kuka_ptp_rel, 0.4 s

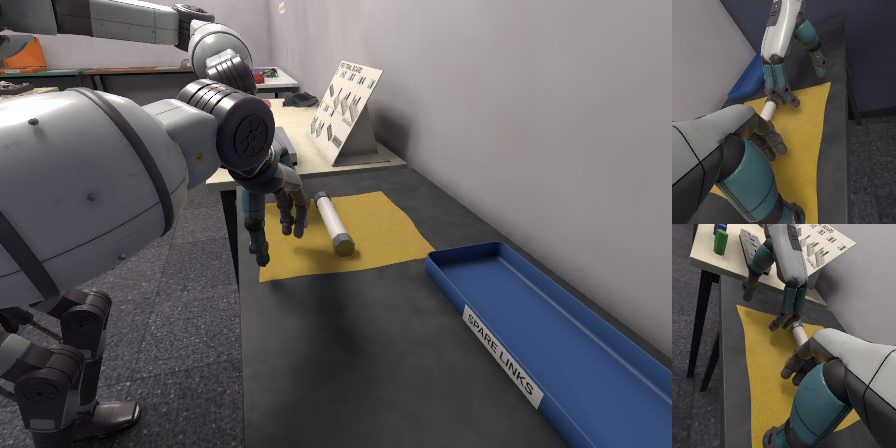R joints 61 60 -40 115 77 -62 -17, 633 -241 848, 0 1 -100, 56 83 0, 74, tips 22 11 153, 30 105 155, 6 105 155. L joints 111 38 -101 116 56 -46 36, 630 -42 849, 0 0 -100, -59 81 0, 75, tips 21 -10 153, 30 -106 155, 6 -106 154. Torso joints 426. Base. Camera 622 -754 1157, 19 85 -48, 98 -22 -1

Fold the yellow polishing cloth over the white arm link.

R: PTP_REL {A1 -0.04, A2 -0.13, A3 -0.10, A4 -0.04, A5 -0.21, A6 0.06, A7 0.05}
R: GRIP(74.4)
L: PTP_REL {A1 -0.47, A2 0.11, A3 -0.04, A4 0.18, A5 -0.68, A6 0.05, A7 0.28}
L: GRIP(75.0)
